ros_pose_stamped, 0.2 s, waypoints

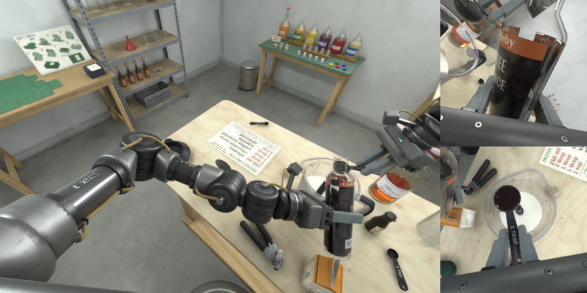R 456 -358 269, -3 41 -91, 100 2 -2, 17. L 333 -274 254, 4 -99 -16, -73 -14 67, 56. Base. Head 5 49. Camera 128 2 692, 66 6 -75, 9 -100 0
right_pose: {position: {x: 0.4562, y: -0.3579, z: 0.2692}, orientation: {x: -0.687, y: -0.695, z: -0.140, w: 0.157}}
right_gripper: {position: 0.0168}
left_pose: {position: {x: 0.3334, y: -0.2739, z: 0.2542}, orientation: {x: 0.703, y: -0.290, z: 0.270, w: 0.590}}
left_gripper: {position: 0.0555}
base: {forward: 0.0000, left: 0.0000, turn_left: 0.000}
head: {pan: 0.086, tilt: 0.849}

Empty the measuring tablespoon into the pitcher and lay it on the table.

right_pose: {position: {x: 0.4567, y: -0.3524, z: 0.2813}, orientation: {x: -0.699, y: -0.707, z: -0.066, w: 0.080}}
right_gripper: {position: 0.0129}
left_pose: {position: {x: 0.3525, y: -0.2112, z: 0.2505}, orientation: {x: 0.689, y: -0.342, z: 0.365, w: 0.525}}
left_gripper: {position: 0.0477}
